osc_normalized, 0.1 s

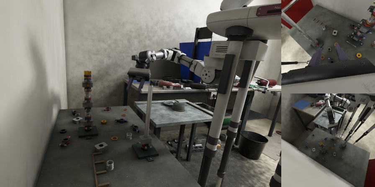R 435 423 996, -34 62 -71, 88 48 0, 47. Base. Camera -127 906 1167, 70 -67 -25, -67 -74 8

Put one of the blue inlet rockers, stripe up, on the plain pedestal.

[0.070, -0.049, 0.014, 0.000, 0.000, -0.109, 0.14, 0.000, 0.000, 0.000]
